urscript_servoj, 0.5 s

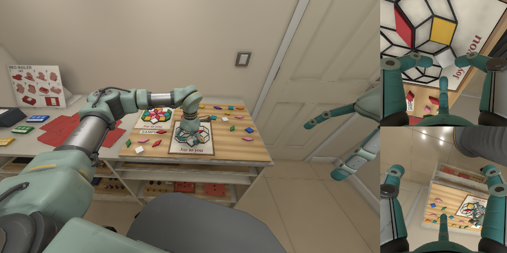R joints 122 53 -85 118 -109 136 109, 361 -256 298, 0 0 -100, 0 100 0, 142, tips 0 -82 147, 71 41 147, -71 41 147. L joints 87 31 -91 97 -126 106 -89, 515 137 41, 0 0 -100, -52 -85 0, 43, tips 0 30 133, 25 -15 133, -25 -14 133. Torso joints 344. Base. Camera 106 21 524, 70 20 -68, 27 -96 0
servoj([2.1329, 0.9321, -1.4850, 2.0532, -1.9028, 2.3821, 1.8986]) # right
rq_move(0) # right
set_thumb([0.000, -0.082, 0.147]) # right
set_index([0.071, 0.041, 0.147]) # right
set_middle([-0.071, 0.041, 0.147]) # right
servoj([1.5253, 0.5424, -1.5934, 1.6862, -2.2014, 1.8475, -1.5603]) # left
rq_move(178) # left
set_thumb([0.000, 0.030, 0.133]) # left
set_index([0.025, -0.015, 0.133]) # left
set_middle([-0.025, -0.014, 0.133]) # left
set_torso([0.344])
set_base([0.000, 0.000, 0.0000])

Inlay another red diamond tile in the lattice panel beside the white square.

servoj([1.5467, 0.8024, -1.6084, 1.8490, -2.1846, 1.8378, -1.5956]) # left
rq_move(177) # left
set_index([0.025, -0.014, 0.133]) # left
set_middle([-0.026, -0.015, 0.133]) # left
